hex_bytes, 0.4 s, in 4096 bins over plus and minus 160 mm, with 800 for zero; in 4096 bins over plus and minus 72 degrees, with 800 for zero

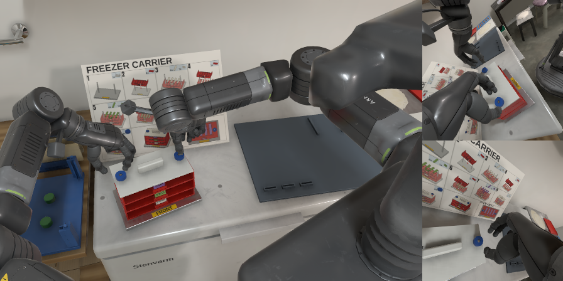R -72 603 616, -1 100 1, 23 0 97, 32, tips 15 23 124, 24 70 126, 6 70 126, -10 41 65, -21 40 59. L -234 602 536, 0 100 0, -93 0 -37, 35, tips 15 -23 124, 24 -71 125, 7 -75 126, -10 -41 65, -22 -40 59. Base. Camera 782, 0 69 72, 100 0 0

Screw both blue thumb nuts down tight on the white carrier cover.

5C07AD6AB7FB7FF640AAE8008008008008008008008008008007F380F8047F38149AF98C6AF7FD7FE632A8C80080080080080E8007FE8107FA80080080080880D813800800800
